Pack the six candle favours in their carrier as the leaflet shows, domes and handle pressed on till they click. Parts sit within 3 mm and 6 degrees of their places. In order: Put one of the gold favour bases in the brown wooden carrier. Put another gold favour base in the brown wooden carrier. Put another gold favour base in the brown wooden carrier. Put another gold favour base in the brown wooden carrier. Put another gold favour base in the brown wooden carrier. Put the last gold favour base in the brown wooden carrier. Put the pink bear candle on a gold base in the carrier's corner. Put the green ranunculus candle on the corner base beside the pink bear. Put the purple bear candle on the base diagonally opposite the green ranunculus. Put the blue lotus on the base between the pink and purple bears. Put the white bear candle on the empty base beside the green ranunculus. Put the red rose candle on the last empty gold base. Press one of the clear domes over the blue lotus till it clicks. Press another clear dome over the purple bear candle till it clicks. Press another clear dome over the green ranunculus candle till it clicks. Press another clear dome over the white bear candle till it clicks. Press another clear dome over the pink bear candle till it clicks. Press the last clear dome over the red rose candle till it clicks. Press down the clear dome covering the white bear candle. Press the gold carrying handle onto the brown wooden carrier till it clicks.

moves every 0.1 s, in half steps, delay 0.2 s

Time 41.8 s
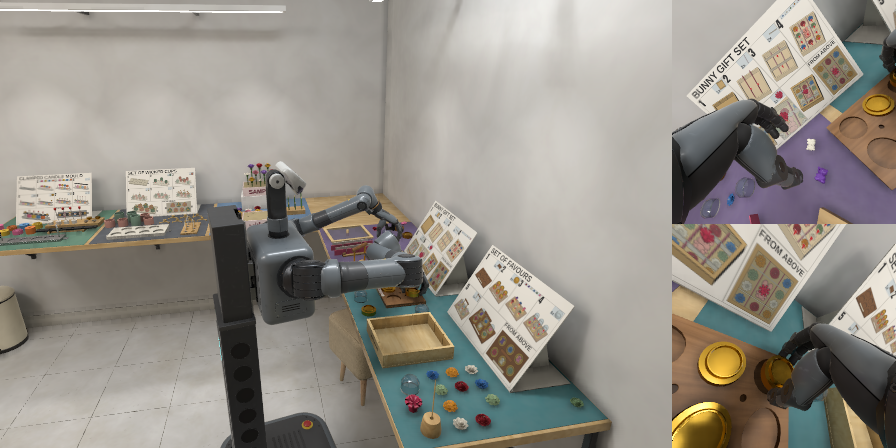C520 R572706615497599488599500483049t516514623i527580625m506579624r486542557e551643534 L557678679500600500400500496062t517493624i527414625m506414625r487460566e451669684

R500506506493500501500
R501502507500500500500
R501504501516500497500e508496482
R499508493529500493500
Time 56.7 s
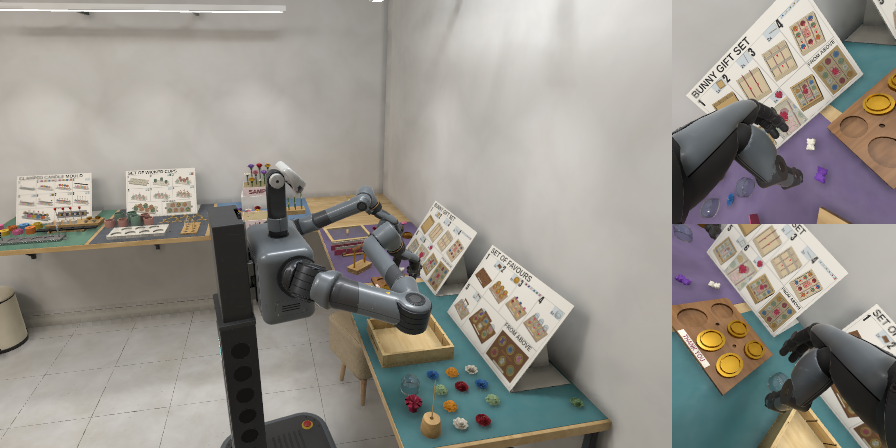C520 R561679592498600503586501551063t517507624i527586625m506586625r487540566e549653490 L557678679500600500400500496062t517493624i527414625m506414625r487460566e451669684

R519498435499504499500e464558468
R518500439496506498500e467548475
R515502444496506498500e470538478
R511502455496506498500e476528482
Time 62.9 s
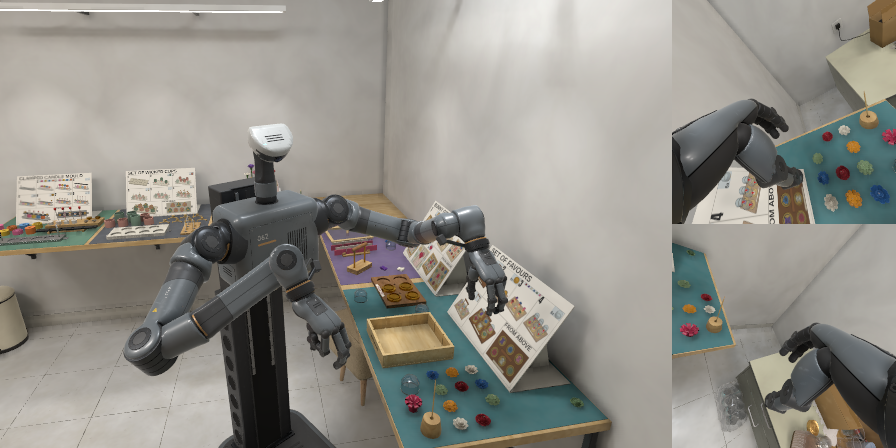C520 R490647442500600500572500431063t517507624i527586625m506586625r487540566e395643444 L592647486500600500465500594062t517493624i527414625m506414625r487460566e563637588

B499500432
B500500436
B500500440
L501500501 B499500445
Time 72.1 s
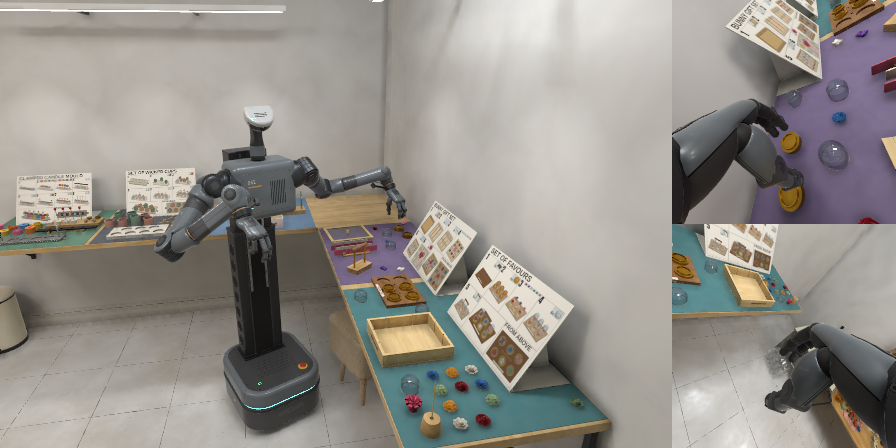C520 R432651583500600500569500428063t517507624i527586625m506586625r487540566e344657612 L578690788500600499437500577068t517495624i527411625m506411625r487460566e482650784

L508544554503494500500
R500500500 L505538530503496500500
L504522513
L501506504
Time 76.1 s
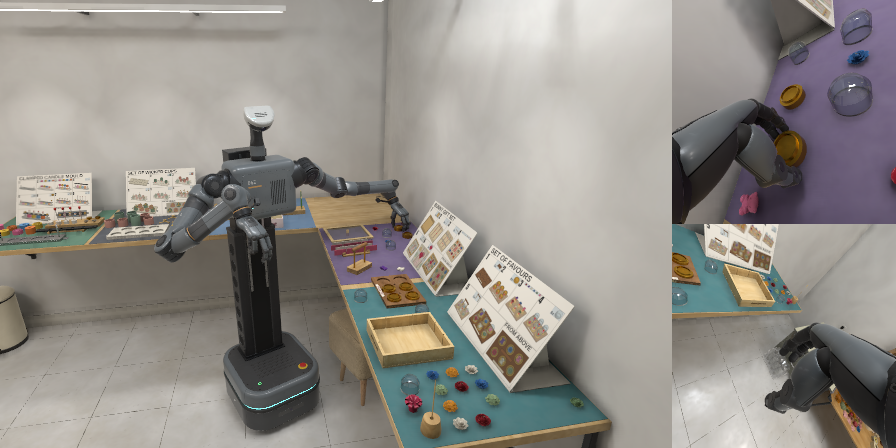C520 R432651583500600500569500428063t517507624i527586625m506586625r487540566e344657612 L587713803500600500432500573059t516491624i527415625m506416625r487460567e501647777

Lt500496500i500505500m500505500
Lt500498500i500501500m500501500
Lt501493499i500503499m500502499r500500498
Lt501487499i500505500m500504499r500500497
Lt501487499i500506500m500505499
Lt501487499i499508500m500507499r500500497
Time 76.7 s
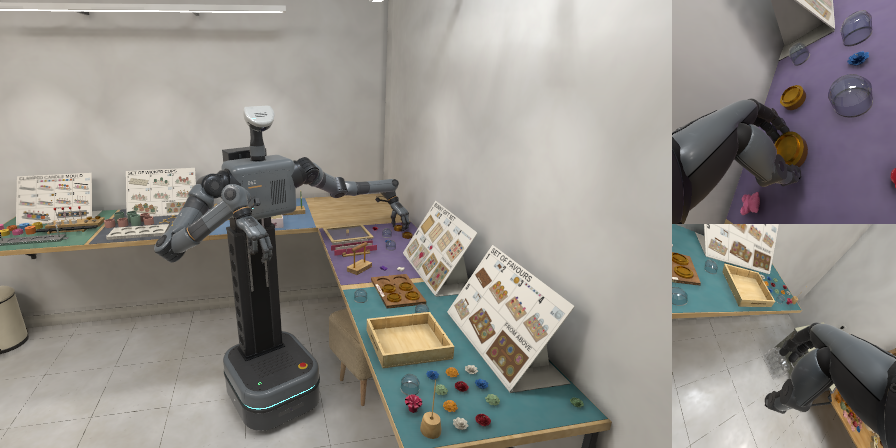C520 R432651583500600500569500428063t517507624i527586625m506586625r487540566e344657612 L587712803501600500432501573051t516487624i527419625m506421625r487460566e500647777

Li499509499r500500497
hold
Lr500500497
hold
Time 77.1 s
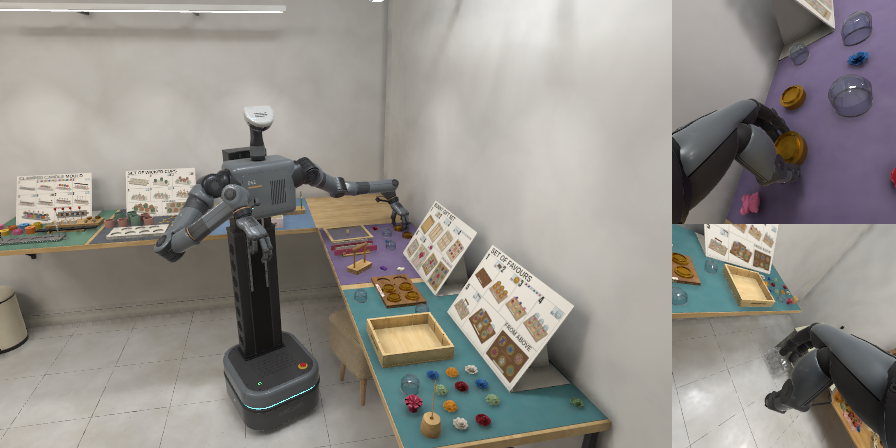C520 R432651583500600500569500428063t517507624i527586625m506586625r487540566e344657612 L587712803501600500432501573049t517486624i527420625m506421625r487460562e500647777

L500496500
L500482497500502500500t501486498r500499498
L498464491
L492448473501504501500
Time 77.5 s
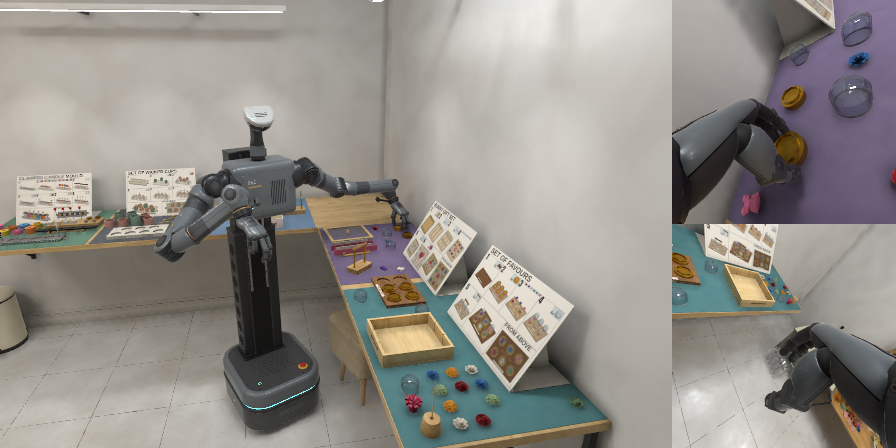C520 R432651583500600500569500428063t517507624i527586625m506586625r487540566e344657612 L587712803500600500432500574049t516486624i527420625m506422625r487460559e500647777

L484442450501508501500r500499498
L479448428500510500500
L475458412499510501500
L473470404499510501500
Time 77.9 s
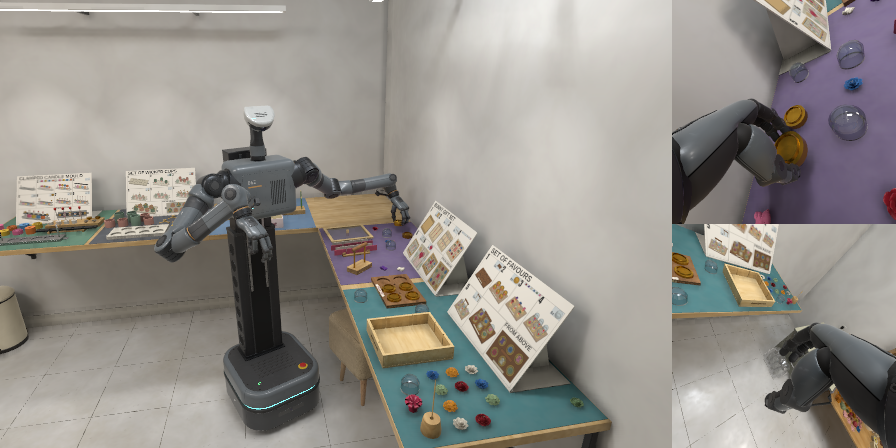C520 R432651583500600500569500428063t517507624i527586625m506586625r487540566e344657612 L585701795500600501436499577049t516486624i527420625m506422625r487458557e493649780

L472478399499510501500
L473486398499510501500
L473490398499510501500
L473492398499510501500
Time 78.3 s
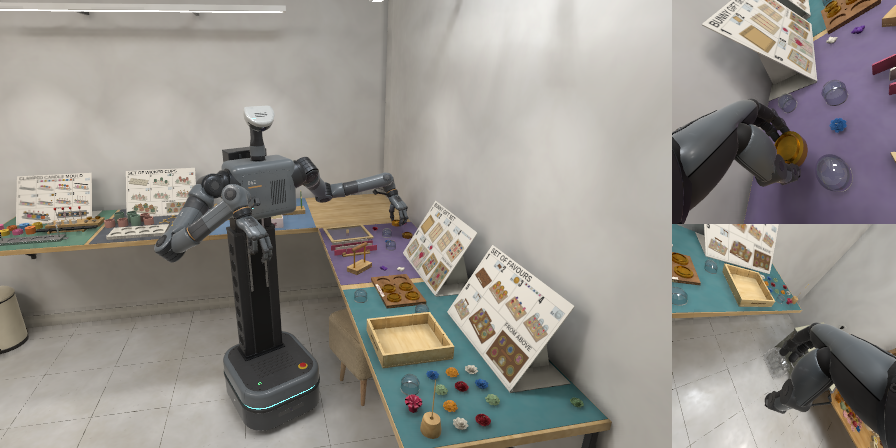C520 R432651583500600500569500428063t517507624i527586625m506586625r487540566e344657612 L579694774500600501441499581049t516486624i527420625m506422625r487458556e482654781

L473494398499510501500
L473498398499510501500
L472500396499510499500
L472500396499510499500
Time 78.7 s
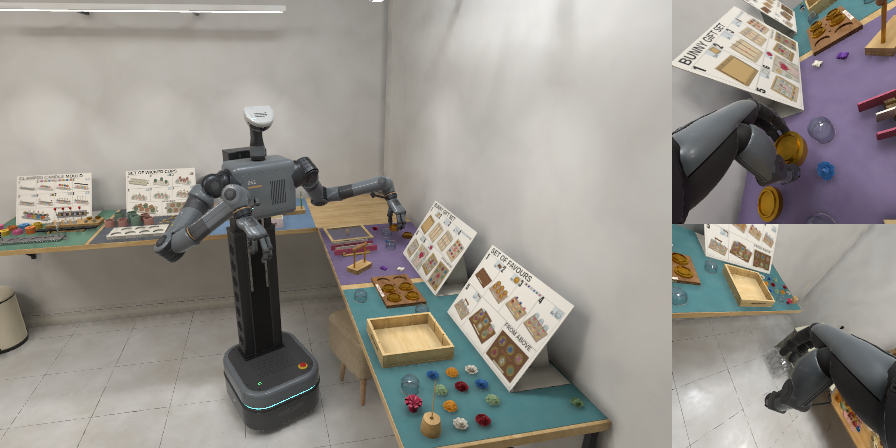C520 R432651583500600500569500428063t517507624i527586625m506586625r487540566e344657612 L573693751500600501448499585049t516486624i527420625m506422625r487458556e477658779

L473500398499510501500
L473504398499508501500
L473506398500508500500
L473506398500510500500
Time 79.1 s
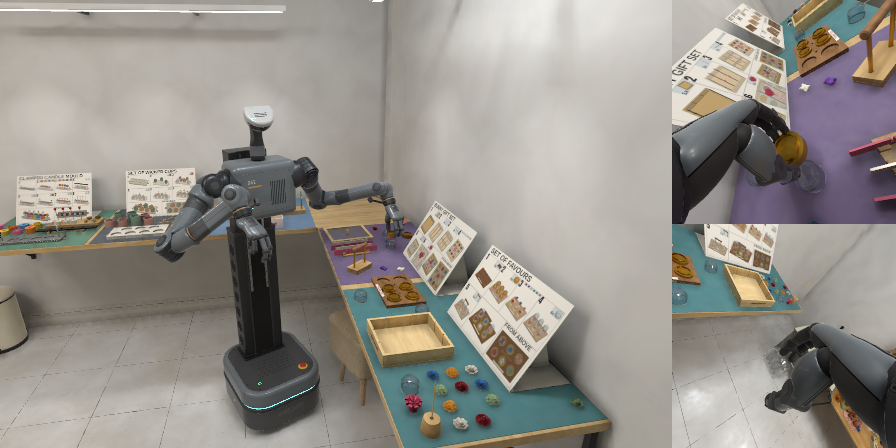C520 R432651583500600500569500428063t517507624i527586625m506586625r487540566e344657612 L567693728500600500454500589049t516486624i527420625m506422625r487458556e475662776

L473506398500510500500
L473508398500510500500
L473510398499510501500
L473510398499510501500
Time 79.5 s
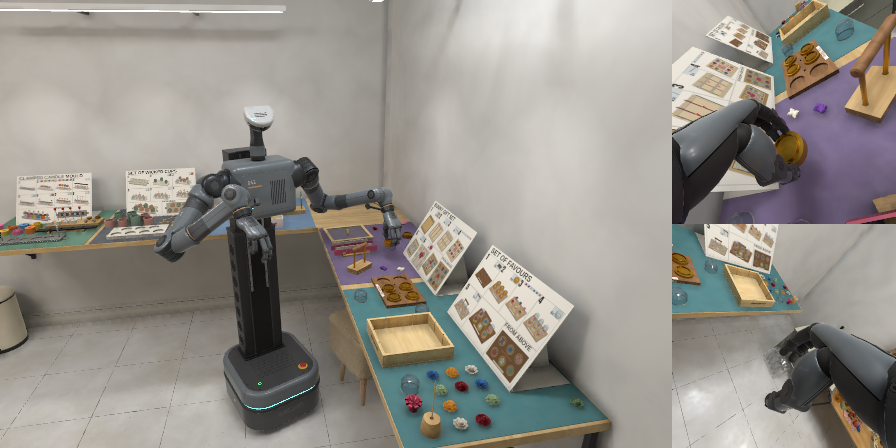C520 R432651583500600500569500428063t517507624i527586625m506586625r487540566e344657612 L561694706500600500460500592049t516486624i527420625m506422625r487458556e478665772

L472512396499510499500
L473514398499510499500
L472514399500510500500
L472516399500510500500
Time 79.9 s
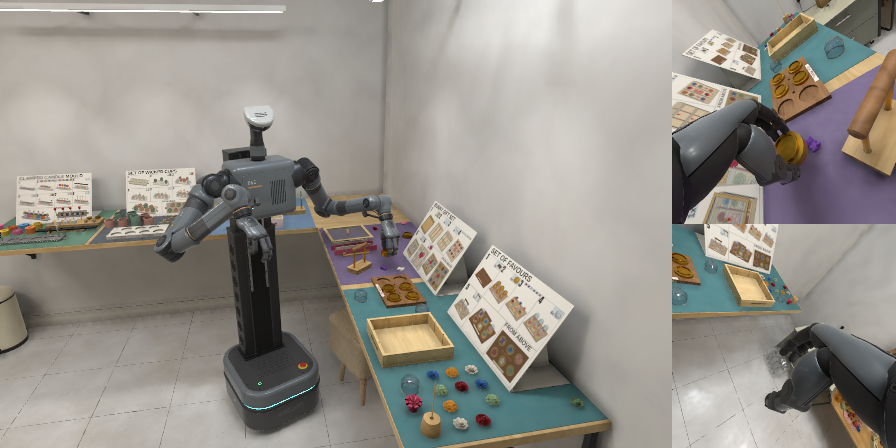C520 R432651583500600500569500428063t517507624i527586625m506586625r487540566e344657612 L555696683500600500467500594049t516486624i527420625m506422625r487458556e484669765

L472518399499510499500
L474520405497508500500
L478522415499508501500e516518446
L482522435500506500500
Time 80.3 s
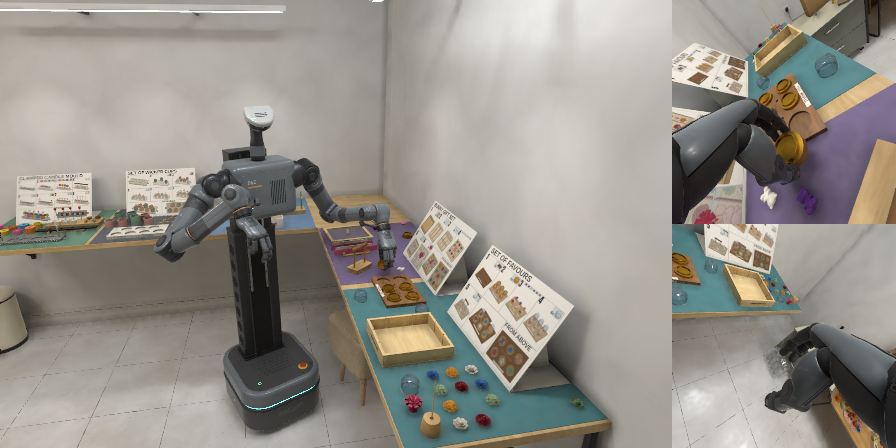C520 R432651583500600500569500428063t517507624i527586625m506586625r487540566e344657612 L549700661500600500474500597049t516486624i527420625m506422625r487458556e491672755

L488522457499504499500
L493514480
hold
hold
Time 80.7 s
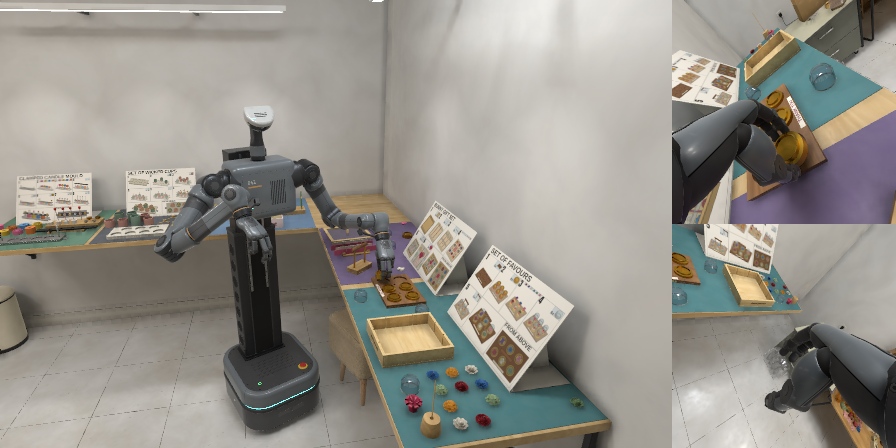C520 R432651583500600500569500428063t517507624i527586625m506586625r487540566e344657612 L546705649500600500478500598049t516486624i527420625m506422625r487458556e494675745

hold
L503502495502500490500
L506504489505502482500
L505506488505502479500
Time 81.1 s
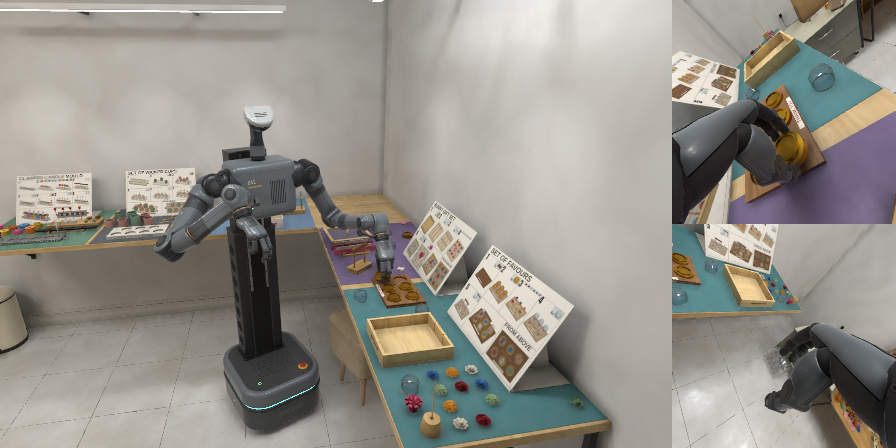C520 R432651583500600500569500428063t517507624i527586625m506586625r487540566e344657612 L546705648501600500478500598049t516486624i527420625m506422625r487458556e494676745

L505506488504500478500
L502510493504500480500
L497512497502500485500
L492508500
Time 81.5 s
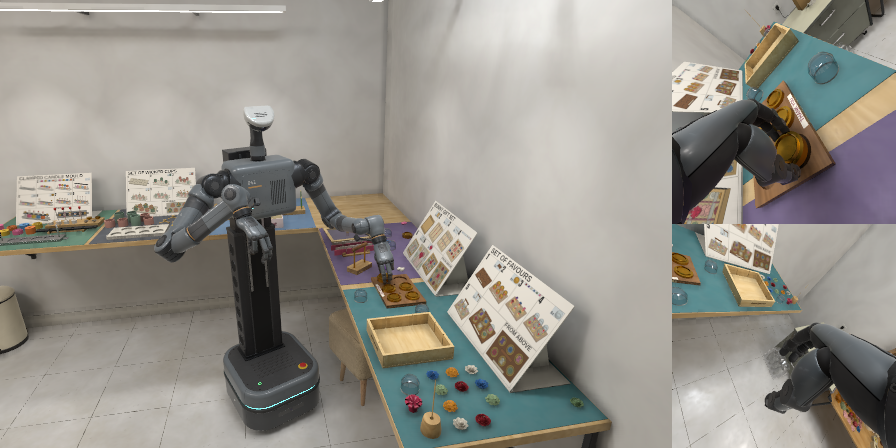C520 R432651583500600500569500428063t517507624i527586625m506586625r487540566e344657612 L547706646517598503479500598049t516486624i527420625m506422625r487458556e494676744

L490502498500500500500
L499502501496500514500
L507504502493500528500
L510504502494500529500
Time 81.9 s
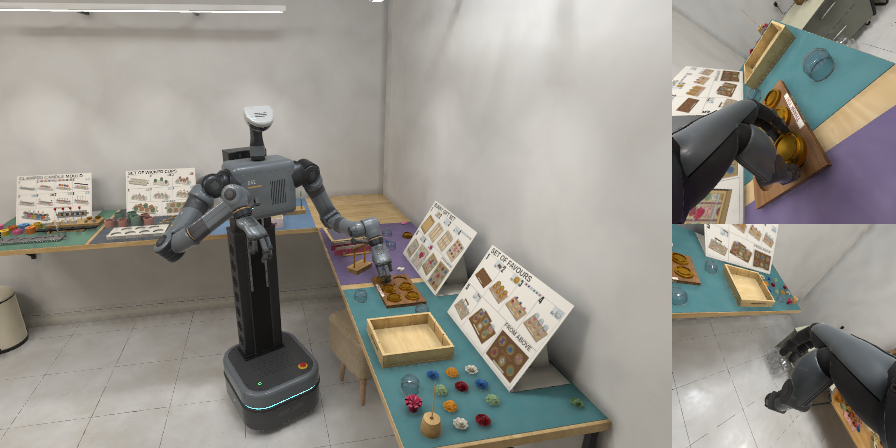C520 R432651583500600500569500428063t517507624i527586625m506586625r487540566e344657612 L546708645520598504479500598049t516486623i527420625m506422625r487458556e492677745

L510502502496500525500t501490499i500506499m500504499r500499500
L506500500496500514500t500497500i500502500m500501500r500499500
Lt500501500i500499500m500499500r500501500
L500500500t500501500i500499500r500501500
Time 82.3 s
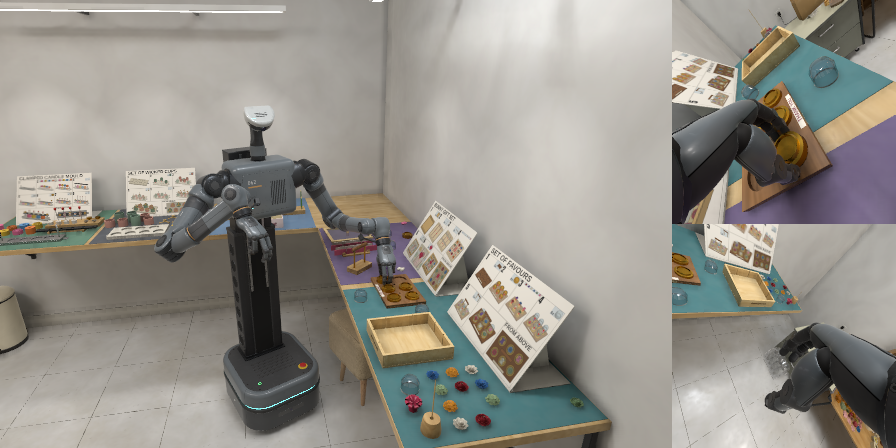C520 R432651583500600500569500428063t517507624i527586625m506586625r487540566e344657612 L547709646501600500479500598049t516486624i527420625m506422625r486457556e495676743

Lt500501500i500498500m500498500
Lt500502500i500497500m500497500
Lt500505500i501494500m500494500r500500502
Li500496500r500501505
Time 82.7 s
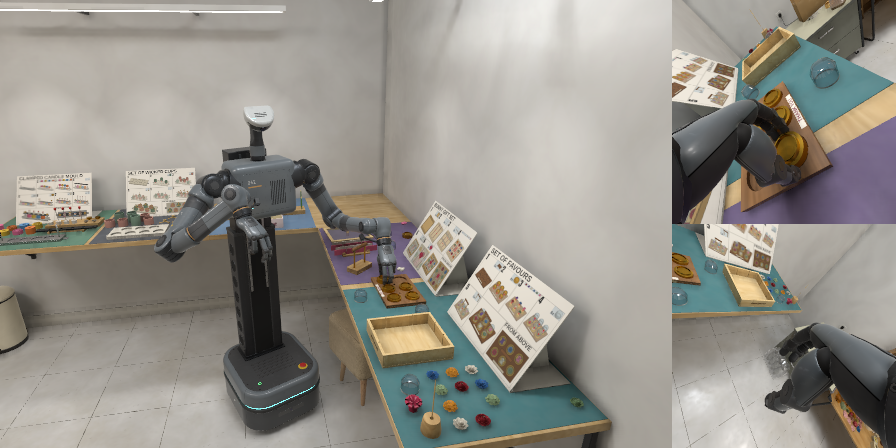C520 R432651583500600500569500428063t517507624i527586625m506586625r487540566e344657612 L547709646500600499479501598053t516489624i527418625m506420625r487458556e495676743

Lt501503500i500498500m500496500r500501507
Lr500502506
Lr500501505
hold
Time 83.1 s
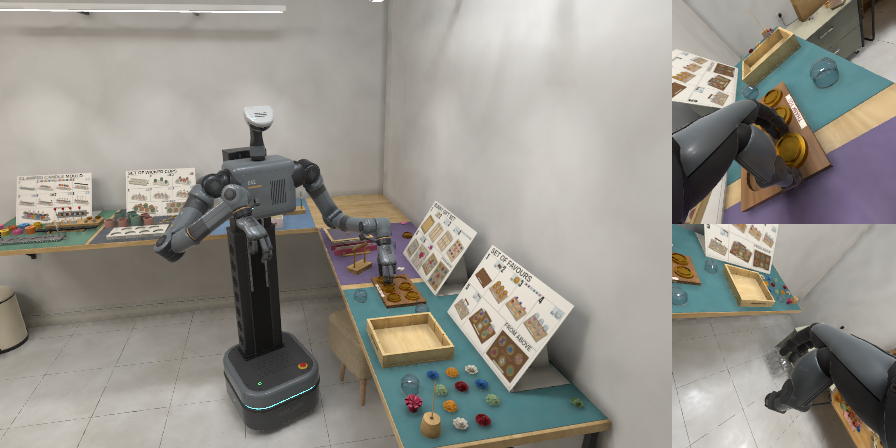C520 R432651583500600500569500428063t517507624i527586625m506586625r487540566e344657612 L547709646500600499479501598062t516493624i527414625m506414625r487459562e495676743

Lr500500502
hold
hold
L500486500501500501500
L501472504
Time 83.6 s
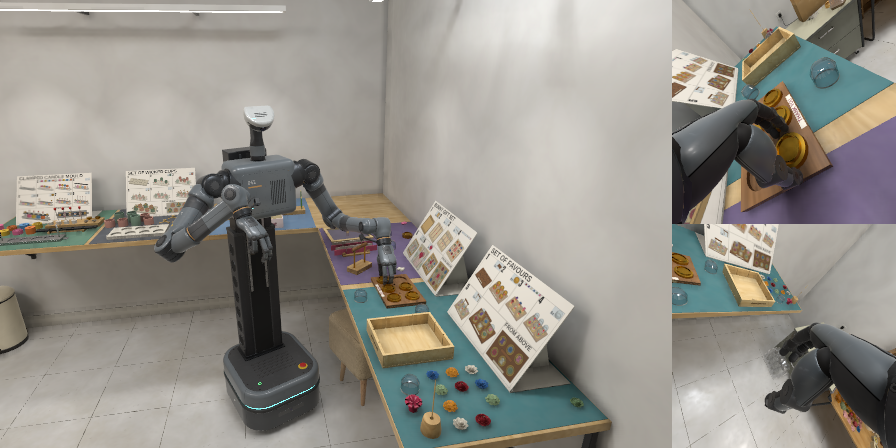C520 R432651583500600500569500428063t517507624i527586625m506586625r487540566e344657612 L547709646500600499479501598062t517493624i527414625m506414625r487460566e495676743

L510458526500498500500
L520454552t500503500i500497500m500497500
L525458574500498500500
L532466587500496500500e490486546
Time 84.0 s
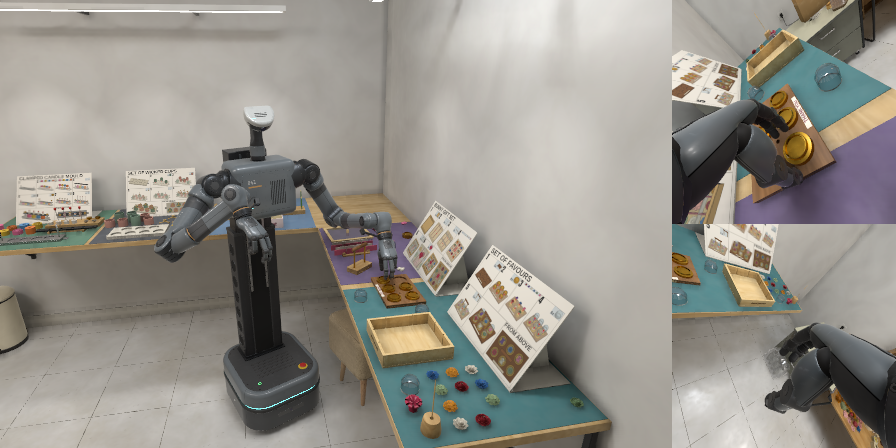C520 R432651583500600500569500428063t517507624i527586625m506586625r487540566e344657612 L549702650500600500478500598063t517493624i527414625m506414625r487460566e497674744

L534472593t500501500e485486546
L536476594501496501500
L536480594
L534482595500496500500
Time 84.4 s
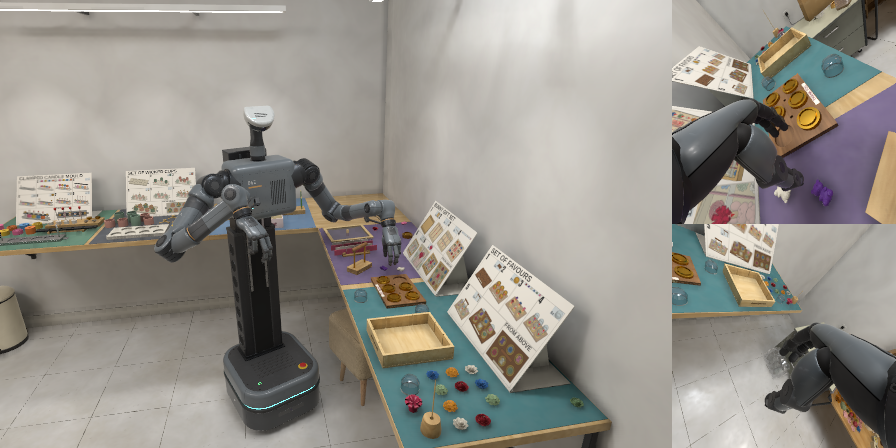C520 R432651583500600500569500428063t517507624i527586625m506586625r487540566e344657612 L556695669500600500476500597068t517496624i527411625m506411625r487460566e494671754

L535484597
L535486597500496500500
L534488595
L534490595501496501500
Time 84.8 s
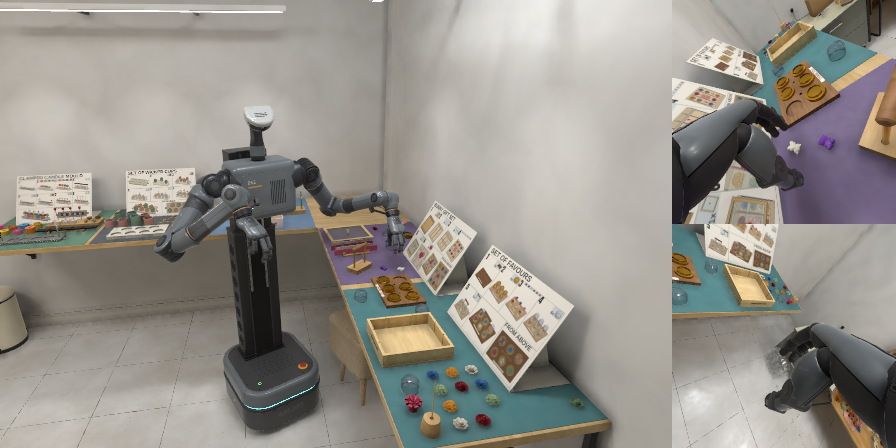C520 R432651583500600500569500428063t517507624i527586625m506586625r487540566e344657612 L564691690500600499473501596068t517496624i527411625m506411625r487460566e491667764

L535490597
L534490595500498500500
L534492595500496500500
L534496595
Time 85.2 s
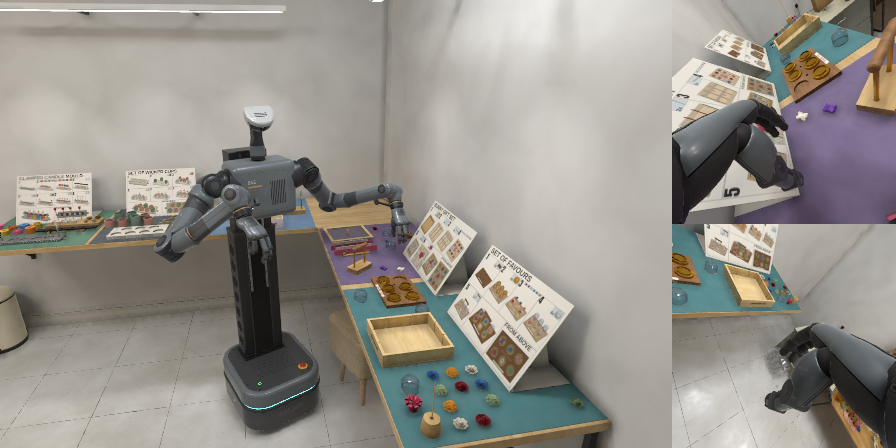C520 R432651583500600500569500428063t517507624i527586625m506586625r487540566e344657612 L571689711500600499471500596068t517496624i527411625m506411625r487460566e489663770

L536498594501496499500
L535498597501496499500
L535502597500496500500
L535504597500496500500
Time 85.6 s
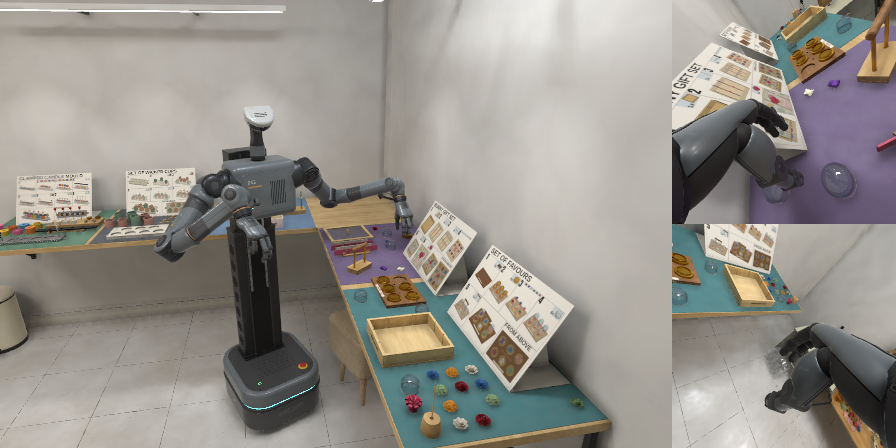C520 R432651583500600500569500428063t517507624i527586625m506586625r487540566e344657612 L579689732500600499468500595068t517496624i527411625m506411625r487460566e490659773

L534506595
L534510593503496500500
L534516593
L533524591501496499500
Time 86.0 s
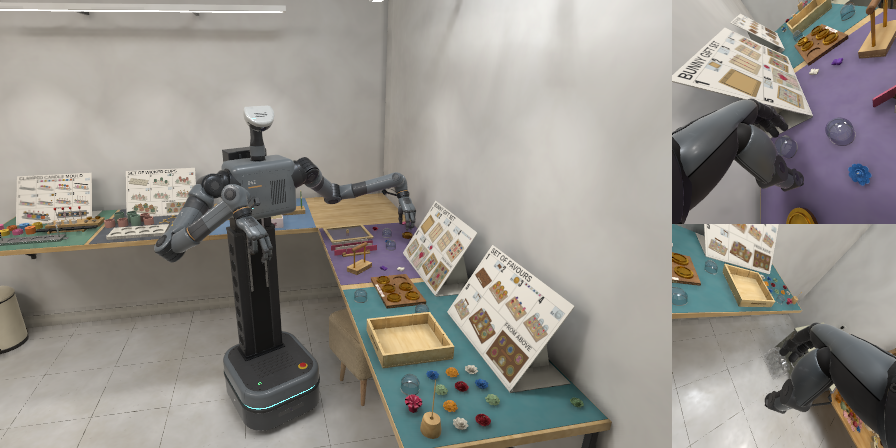C520 R432651583500600500569500428063t517507624i527586625m506586625r487540566e344657612 L587690753500600499466501594068t517496624i527411625m506411625r487460566e494655775

L529534581
L526542568500496500500
L517544543
L509542522501498499500
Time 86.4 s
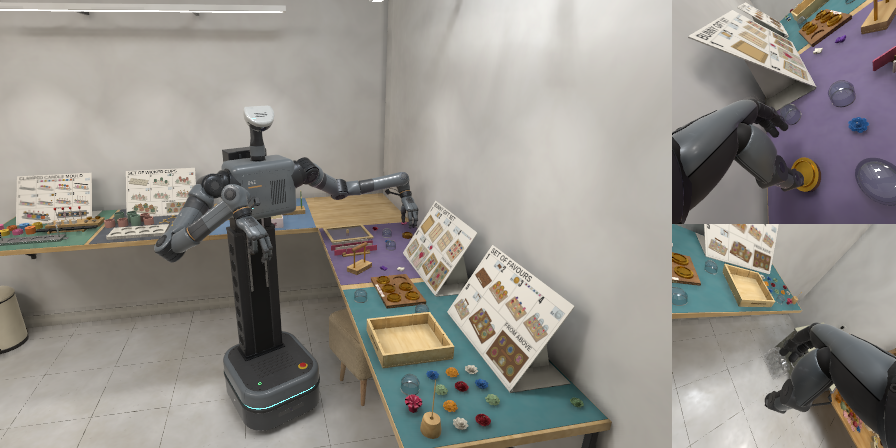C520 R432651583500600500569500428063t517507624i527586625m506586625r487540566e344657612 L594696772499600499464500593068t517496624i527411625m506411625r487460566e502649775

L504526507
hold
hold
hold
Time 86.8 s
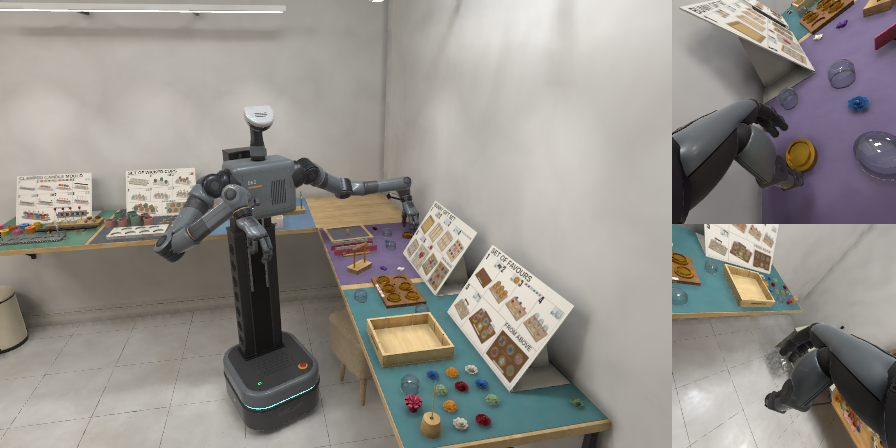C520 R432651583500600500569500428063t517507624i527586625m506586625r487540566e344657612 L596703777499600499462500593068t517496624i527411625m506411625r487460566e508646772

L497508500
L496516498501500499500
L496526498
L497534500
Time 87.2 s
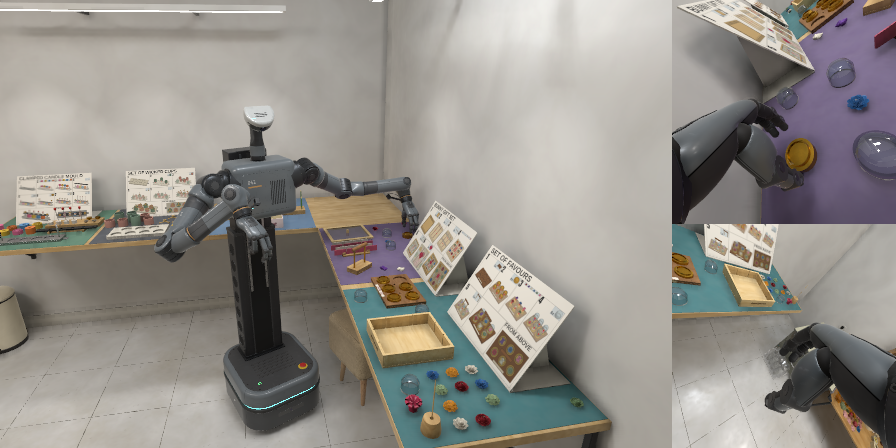C520 R432651583500600500569500428063t517507624i527586625m506586625r487540566e344657612 L595704777500600500462500593068t517496624i527411625m506411625r487460566e507647772

L500536500500498500500
L500532500
L500518500
hold
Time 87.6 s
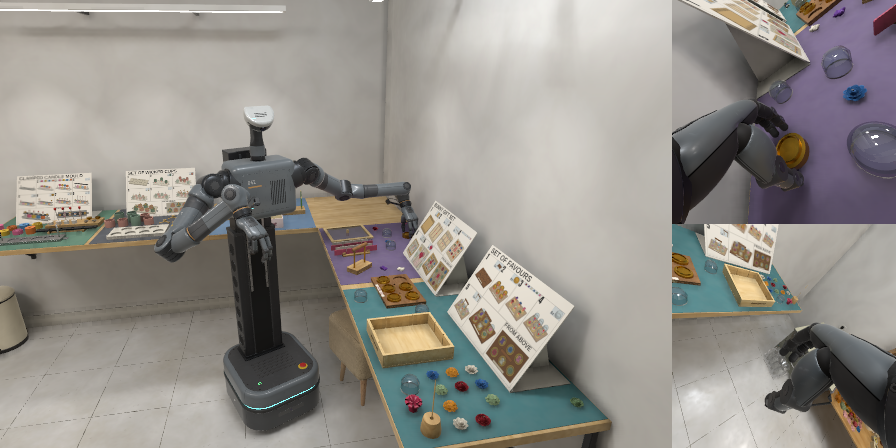C520 R432651583500600500569500428063t517507624i527586625m506586625r487540566e344657612 L595711777500600500462500592068t517496624i527411625m506411625r487460566e508648770

hold
hold
Lt500497500i500502500m500503500
L500502500t500498500i500501500m500501500
L500504500t500493500i500503500m500503500r500499499
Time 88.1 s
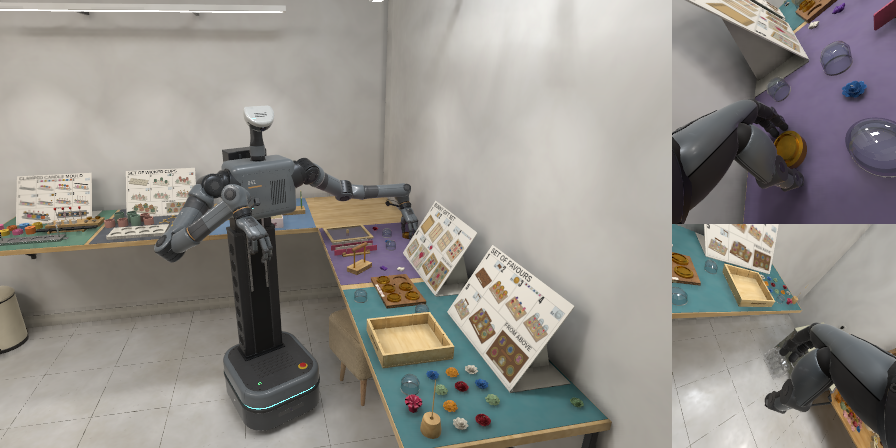C520 R432651583500600500569500428063t517507624i527586625m506586625r487540566e344657612 L595713777500600500462500592068t517496624i527411625m506411625r487460566e508649769

L500506500t500497500i500503500m500503500r500500501
L500506500t500496500r500499500
L500500500t501491500i500505500m500506500r500500498
Lt501486499i500506500m500507499
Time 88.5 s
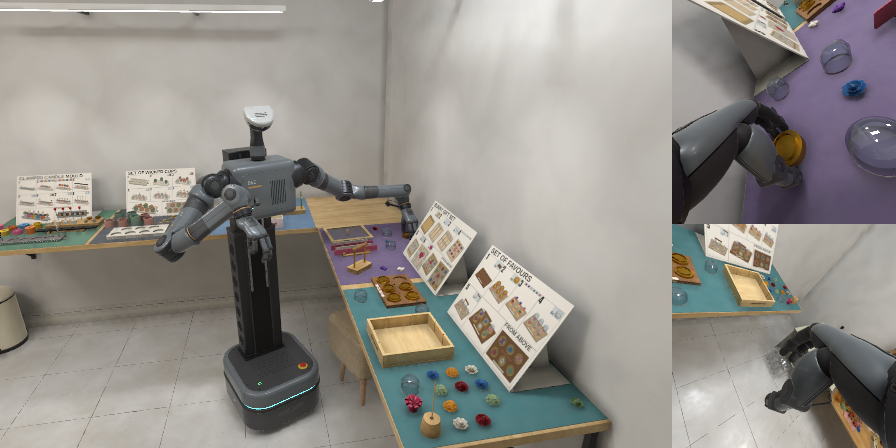C520 R432651583500600500569500428063t517507624i527586625m506586625r487540566e344657612 L595713777500600500462500592061t517491624i527414625m506414625r487460566e508649769

Li499507500m500506499r500500497
Lt500489499i499508500m500507499r500500497
Lt500489499i499509499m500507499r500500497
Lr500500497
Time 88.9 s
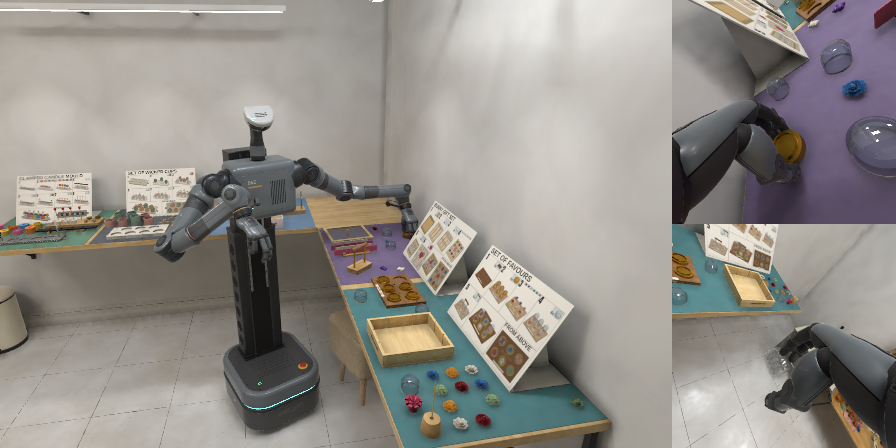C520 R432651583500600500569500428063t517507624i527586625m506586625r487540566e344657612 L595713777500600500462500592050t517485623i527417625m506419624r487460564e508649769

Lt501491499i500506499m500504499r500500497
L499496501t501500500i500501500m500500501
L499492501r500499499
Lt501494500i500504500m500502500r500499502
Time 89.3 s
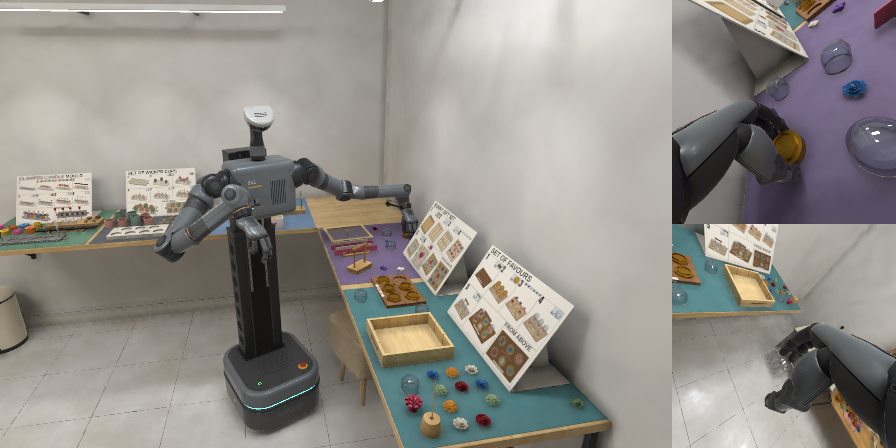C520 R432651583500600500569500428063t517507624i527586625m506586625r487540566e344657612 L595713777500600500462500592049t517485624i527419625m506421624r487459560e509649769

Lt500489499i500506500m500505499r500499501
Lt500486498i499508499m500506498r500499499
hold
Lt501486498i499508499m500506499r500499497
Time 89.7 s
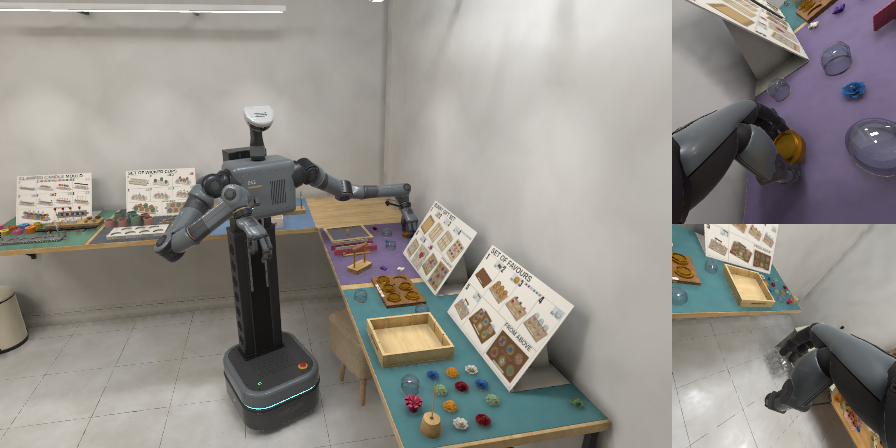C520 R432651583500600500569500428063t517507624i527586625m506586625r487540566e344657612 L595712777500600500462500592050t517486624i527419625m506421625r487459560e508649770

Lt502486498
hold
hold
L500480497
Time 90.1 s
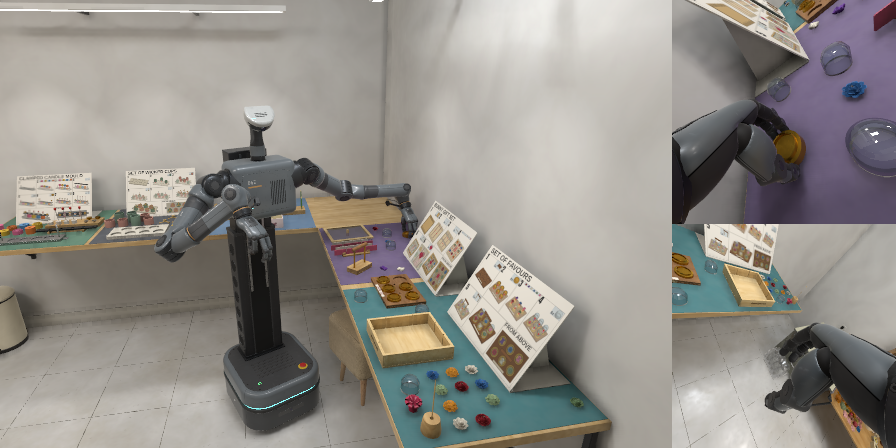C520 R432651583500600500569500428063t517507624i527586625m506586625r487540566e344657612 L595712777500600500462500592049t516485624i527419624m506421624r486457557e508649770

L499460496500502500500
L495438486
L493424471499502501500
L489420451499504501500
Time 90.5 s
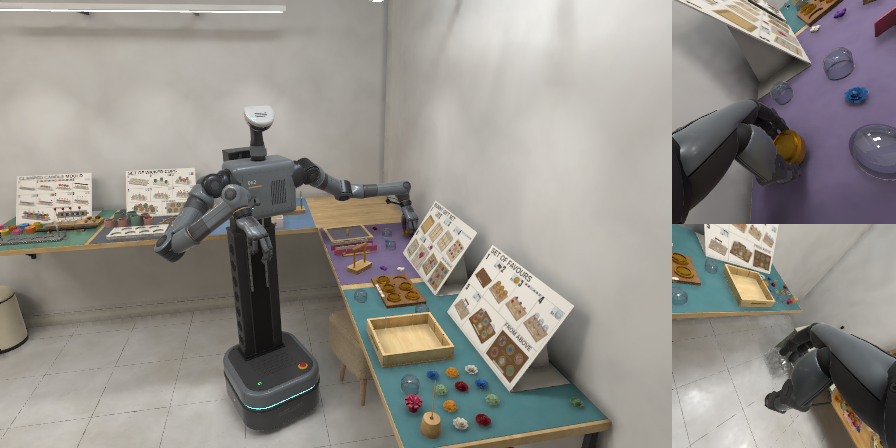C520 R432651583500600500569500428063t517507624i527586625m506586625r487540566e344657612 L595708776500600500462500593049t517485624i527419624m506421625r486457557e507649771

L483426432501504501500
L479438419501504501500
L480446411
L480456405499504501500
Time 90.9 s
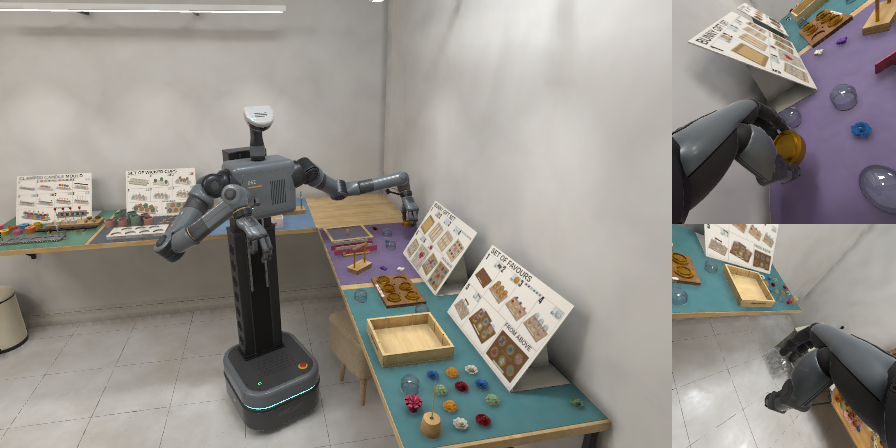C520 R432651583500600500569500428063t517507624i527586625m506586625r487540566e344657612 L592692766500600501464499593048t517485624i527419624m506421625r486457557e500650775

L477466402
L477474400499504501500
L477478400
L478482397497504500500
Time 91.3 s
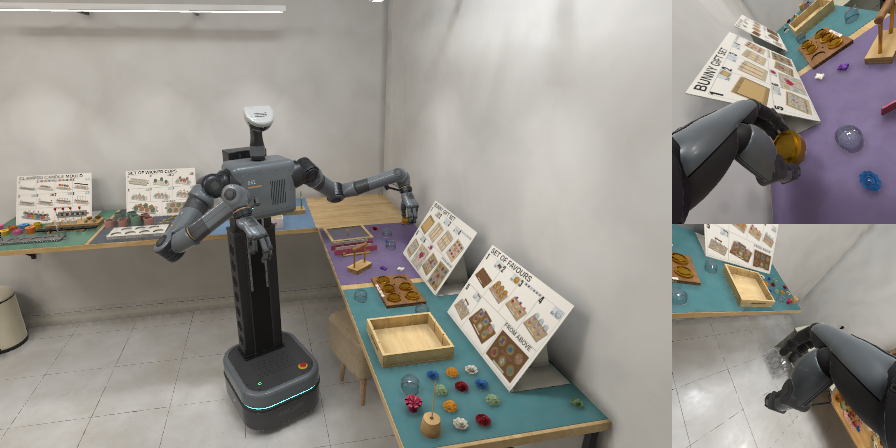C520 R432651583500600500569500428063t517507624i527586625m506586625r487540566e344657612 L588682745500600501466499594048t517485624i527419624m506421625r486457557e497653775

L478486397
L476490398500504500500
L475496397
L476500395500504500500
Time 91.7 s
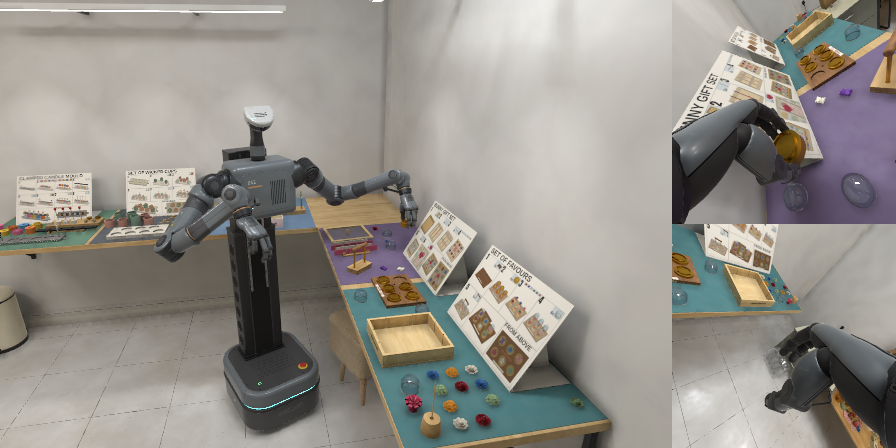C520 R432651583500600500569500428063t517507624i527586625m506586625r487540566e344657612 L583678723500600500469500595048t517485624i527419624m506421625r486457557e498656772

L476502395
L476508395497504500500
L476512398497504500500
L476518398500504500500
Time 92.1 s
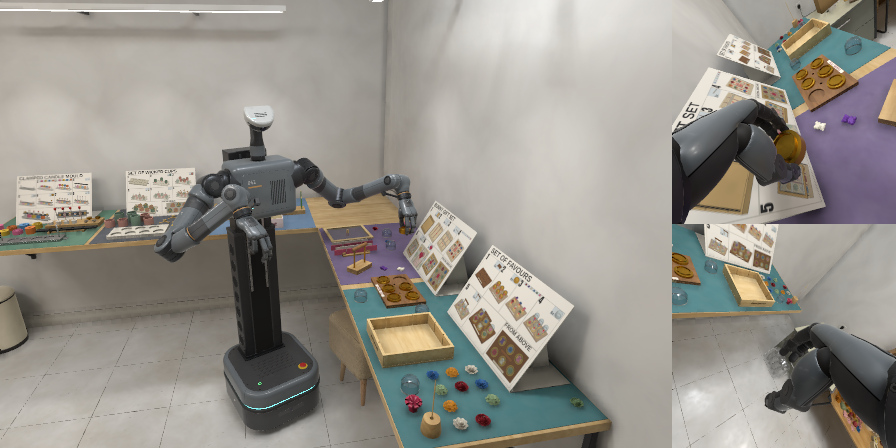C520 R432651583500600500569500428063t517507624i527586625m506586625r487540566e344657612 L577677700500600501471499596048t517485624i527419624m506421625r486457557e501658767

L476522398500504500500
L477528400
L477536402499502499500
L478546407499504499500
